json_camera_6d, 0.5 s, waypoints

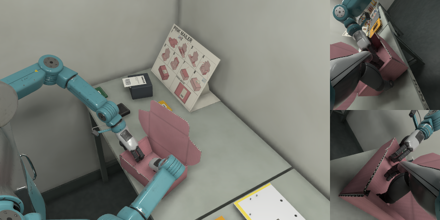R -12 263 1241, 22 59 78, -64 -52 57, 59, tips 14 14 124, 18 90 125, 4 84 125. L -135 190 1301, 12 65 75, -74 -45 51, 38, tips 15 -23 124, 21 -76 126, 4 -75 125. Base. Camera 1037, 0 -75 -66
{"right": {"position": [-0.012, 0.263, 1.241], "rotation": [-0.736, 0.624, -0.265, -0.642, -0.516, 0.567], "gripper": 0.059, "thumb": [0.014, 0.014, 0.124], "index": [0.018, 0.090, 0.125], "middle": [0.004, 0.084, 0.125]}, "left": {"position": [-0.135, 0.190, 1.301], "rotation": [-0.664, 0.613, -0.429, -0.738, -0.446, 0.506], "gripper": 0.038, "thumb": [0.015, -0.023, 0.124], "index": [0.021, -0.076, 0.126], "middle": [0.004, -0.075, 0.125]}, "base": [0.000, 0.000, 0.000]}

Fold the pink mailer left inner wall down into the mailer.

{"right": {"position": [-0.011, 0.280, 1.250], "rotation": [-0.733, 0.617, -0.284, -0.643, -0.493, 0.586], "gripper": 0.061, "thumb": [0.015, 0.011, 0.125], "index": [0.021, 0.087, 0.125], "middle": [0.004, 0.084, 0.125]}, "left": {"position": [-0.136, 0.192, 1.304], "rotation": [-0.664, 0.611, -0.431, -0.739, -0.447, 0.505], "gripper": 0.026, "thumb": [0.015, -0.030, 0.123], "index": [0.021, -0.069, 0.125], "middle": [0.004, -0.072, 0.125]}, "base": [0.000, 0.000, 0.000]}
